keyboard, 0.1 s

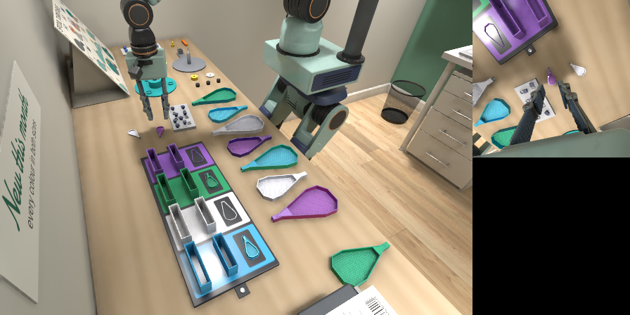R -225 475 700, 1 100 0, -98 1 -17, 34. Base. Camera 543, 2 68 73, 100 -3 0

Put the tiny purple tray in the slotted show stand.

> f2
